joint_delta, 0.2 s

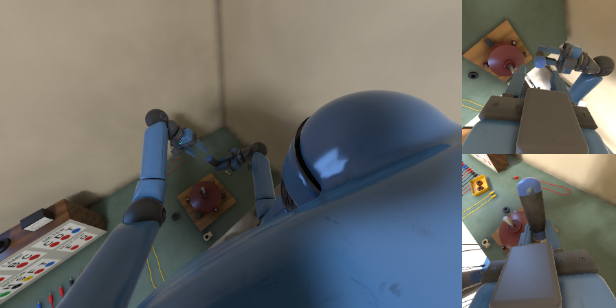R joints 36 -3 100 55 -91 -83, 467 -268 210, 51 64 -57, 78 -62 0, 27. L joints -33 47 57 32 -105 3, 516 -208 330, -32 -41 -85, -53 -67 52, 52. Torso joints 817. Base. Camera 86 -45 951, 44 -35 -83, -62 -78 0

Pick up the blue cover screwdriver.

R500500500500500500490 L491493489497520498500 B500500500
